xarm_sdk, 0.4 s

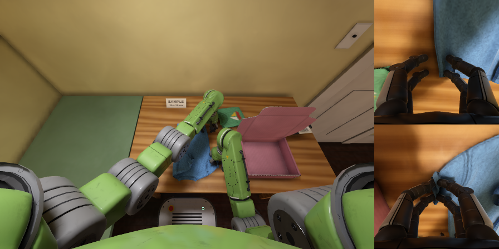R 347 -161 16, 0 0 -100, 0 100 0, 0, tips 18 -7 147, 18 8 146, -18 5 147, -18 -9 147. L 545 -122 18, -4 0 -100, 0 100 0, 33, tips 19 25 146, 18 -24 147, -18 -24 147, -18 24 147. Base. Head 0 57. Camera 102 -1 753, 54 0 -84, 0 -100 0
right.set_servo_cartesian([346.6, -161.1, 16.0, 179.7, 0.2, -179.9])
right.set_gripper_position(0)
right.move_thumb(17.8, -6.5, 147.1)
right.move_index(18.4, 8.4, 146.3)
right.move_middle(-18.4, 5.3, 146.7)
right.move_ring(-18.4, -9.4, 147.4)
left.set_servo_cartesian([545.0, -121.8, 18.1, 180.0, -2.0, -179.8])
left.set_gripper_position(226)
left.move_thumb(18.8, 25.1, 146.3)
left.move_index(18.4, -24.4, 146.5)
left.move_middle(-18.4, -24.4, 146.7)
left.move_ring(-18.4, 24.0, 146.8)
base.move(0.0, 0.0, 0.0)
head.move(0.0, 57.2)

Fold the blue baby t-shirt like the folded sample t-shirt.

right.set_servo_cartesian([346.3, -161.3, 14.3, 179.8, 0.1, -180.0])
right.move_thumb(18.0, 23.7, 127.5)
right.move_index(18.4, -31.3, 118.6)
right.move_middle(-18.4, -34.4, 117.1)
right.move_ring(-18.4, 31.6, 117.6)
left.set_servo_cartesian([544.9, -118.5, 20.1, 180.0, -1.9, -179.8])
left.set_gripper_position(230)
left.move_thumb(18.8, 25.4, 146.3)
left.move_index(18.4, -24.8, 146.6)
left.move_middle(-18.4, -25.0, 146.8)
left.move_ring(-18.4, 24.7, 146.9)
head.move(0.1, 57.2)
